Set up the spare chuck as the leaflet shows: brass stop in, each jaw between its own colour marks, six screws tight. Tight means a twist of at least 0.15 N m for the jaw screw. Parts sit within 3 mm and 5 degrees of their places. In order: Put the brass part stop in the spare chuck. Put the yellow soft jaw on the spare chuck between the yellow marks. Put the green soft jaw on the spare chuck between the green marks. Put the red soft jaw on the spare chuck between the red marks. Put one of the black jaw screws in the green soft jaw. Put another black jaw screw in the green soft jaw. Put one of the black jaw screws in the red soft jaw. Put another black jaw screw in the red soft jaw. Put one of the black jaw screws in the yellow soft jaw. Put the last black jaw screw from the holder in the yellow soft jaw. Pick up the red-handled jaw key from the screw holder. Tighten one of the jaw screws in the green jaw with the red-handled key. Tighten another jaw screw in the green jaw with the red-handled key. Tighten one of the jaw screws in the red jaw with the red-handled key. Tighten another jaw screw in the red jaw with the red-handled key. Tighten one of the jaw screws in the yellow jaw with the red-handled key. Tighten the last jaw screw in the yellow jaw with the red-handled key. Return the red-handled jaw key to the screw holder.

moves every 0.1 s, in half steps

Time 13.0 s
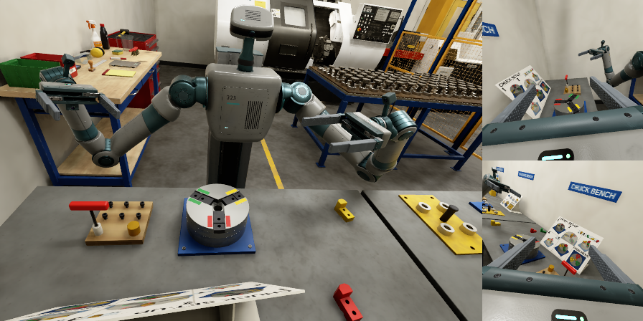C534 R408571393572507431433479429128e372647462 L555563385404507474474499597128e651624447

R501498502 L501498502
B497501498
B489503494
L501498506 B477506488
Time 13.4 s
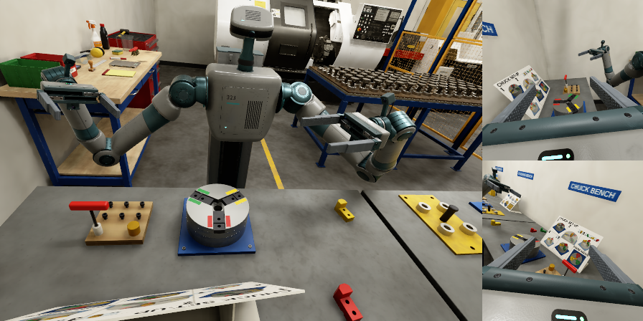C534 R407572396571507430432480429128e372647464 L553564387403507475475498597128e650624448

B465508483
R501494513 B455511478
B447514473
B441516470
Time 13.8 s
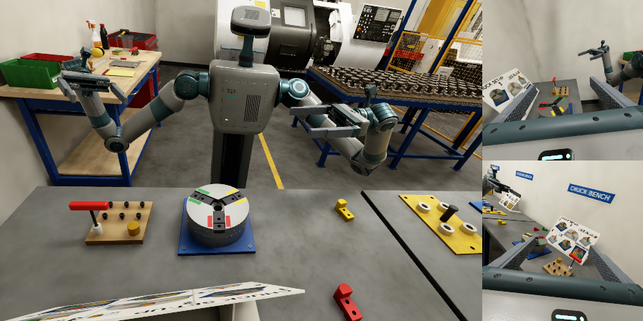C534 R402571425566507425427479434128e371647491 L547563405402507482482499598128e648624458

B438517468
B436517467
B436517466
B438517468
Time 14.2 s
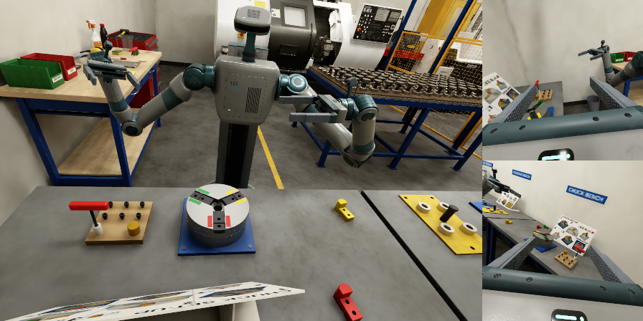C534 R398571459559507420422479441128e373647532 L541563427401507491490499600128e646624472

B443516470
B449513474
B458510478
B468508484
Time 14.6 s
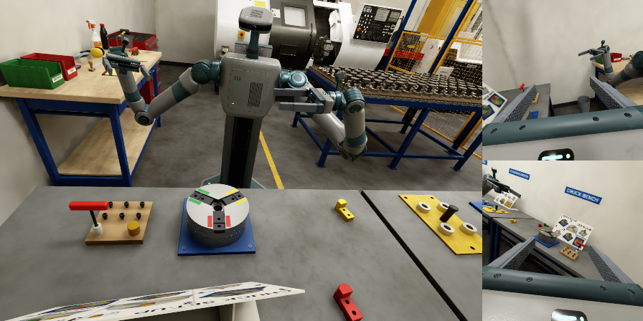C534 R397571490553507415418479447128e378647565 L537563447400507498498499600128e645624483

B479505489
B490502495
hold
hold
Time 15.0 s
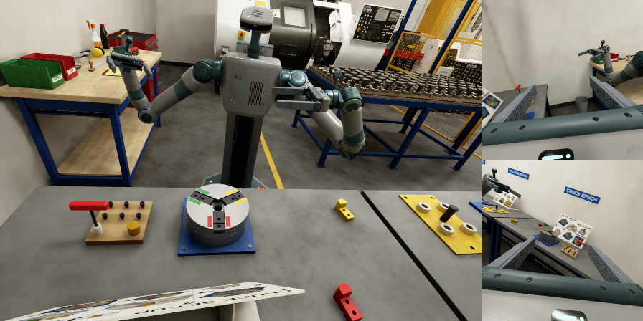C534 R397571498551507414417479449128e380647573 L536564452400507500500499600128e645624487

hold
hold
hold
hold
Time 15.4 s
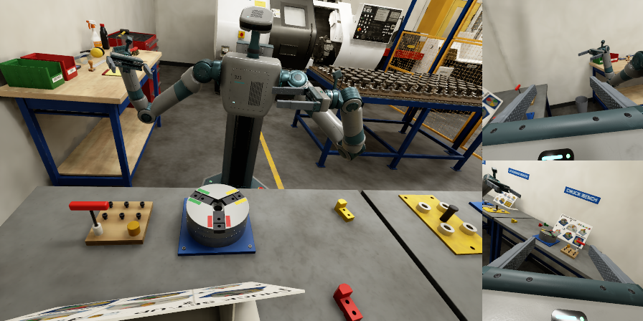C534 R397571498551507414417479449128e380647573 L536563452400507500500499600128e645624487

hold
R508504479500500500460
R517510455502502499460
R528520421504504500460
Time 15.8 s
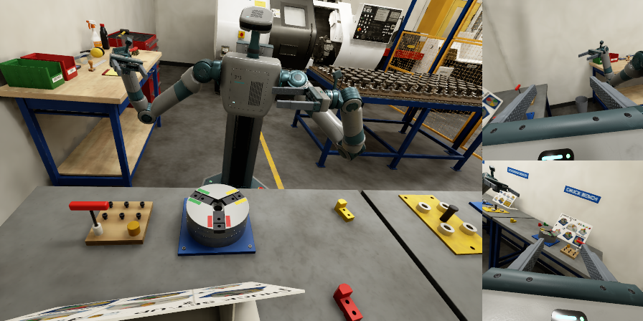C534 R398572493551508414416480449088e380647572 L536564452400507500500499600128e645624487

R534528396507506501463
R538532381511508499500
R540534376513510499500
R542534375514512498500
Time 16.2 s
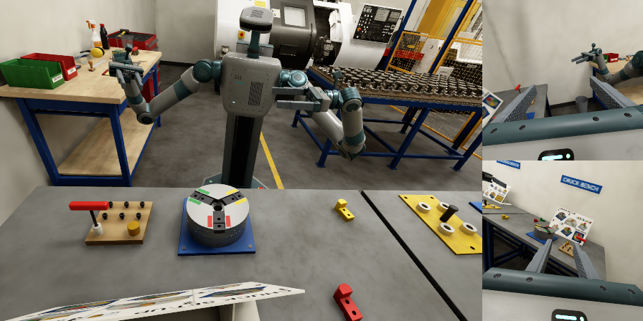C534 R404577475548512413415483451050e379646567 L536564452400507500500499600128e645624487

R541536373515514500500
R541536373515514500500e482470442
R539536374513514500500
R539534374513514499500
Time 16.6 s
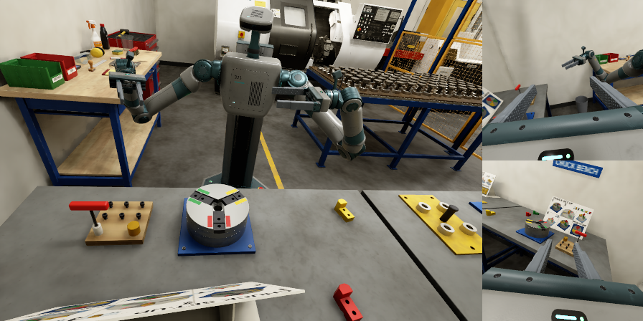C534 R411585450541521411411488456050e376641558 L536564452400507500500499600128e645624487

R539534374513514499500
R539534374515516500500
R536534373515516500500e525486387
R539534374513516500500
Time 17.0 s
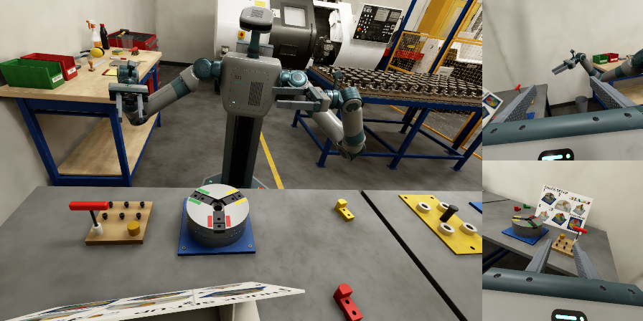C534 R418591428533529410407492463050e376637542 L536564452400507500500499600128e645624487

R539534374513514499500
R539534374513514499500
R539534374513516499500
R539534374513516499500
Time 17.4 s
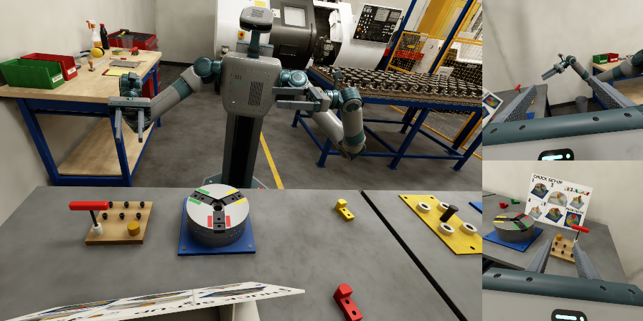C534 R424598406526536410405495470050e385636523 L536564452400507500500499600128e645624487

R539534374513516500500
R538534372513516500500
R539536374513516500500
R539536374513516499500
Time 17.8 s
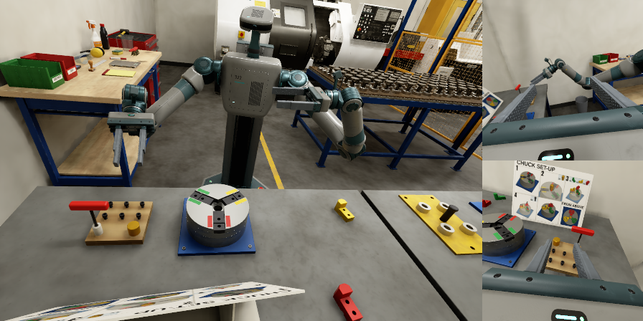C534 R431604384518543412402498479050e398633504 L536564452400507500500499600128e645624487

R538538377513516499500
R537542379511516499500e592474414
R534546387509514500500
R530550403506512499500
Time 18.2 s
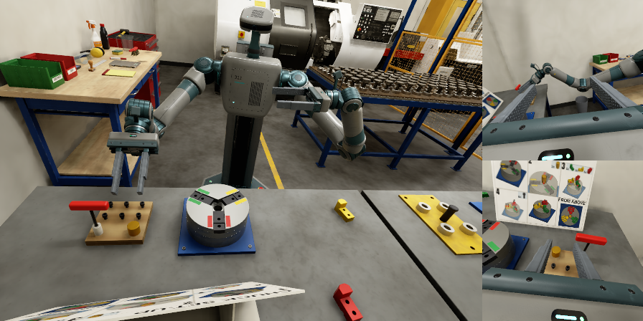C534 R437612363512549414401499486050e412629490 L536564452400507500500499600128e645624487

R524550423
R515546451
R506542475500502500500
R500526491500502500500
